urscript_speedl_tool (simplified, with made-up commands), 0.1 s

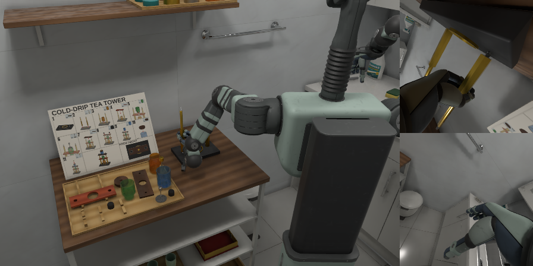R 612 451 1179, 0 100 0, 1 0 100, 81, tips 13 -10 103, 18 89 104, 3 90 105, -11 90 102. L -93 768 1251, -75 -11 65, -65 -1 -76, 0, tips 12 -36 103, 19 -43 103, 4 -39 101, -8 -36 47. Base. Camera 879, 0 52 85, 100 0 0

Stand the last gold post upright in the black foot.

right: speedl(in_tool([0.000, 0.000, 0.000, 0.00, 0.00, 0.00]), a=5)
right: rq_move(0)
right: set_thumb([0.000, 0.000, 0.000])
right: set_index([0.000, 0.000, 0.000])
right: set_middle([0.000, 0.000, 0.000])
right: set_ring([0.000, 0.000, 0.000])
left: speedl(in_tool([0.012, 0.008, -0.011, 0.00, 0.00, 0.00]), a=5)
left: rq_move(255)
left: set_thumb([0.000, 0.000, 0.000])
left: set_index([0.000, 0.000, 0.000])
left: set_middle([0.000, 0.000, 0.000])
left: set_ring([0.000, 0.000, 0.000])
set_base([0.000, 0.000, 0.00])
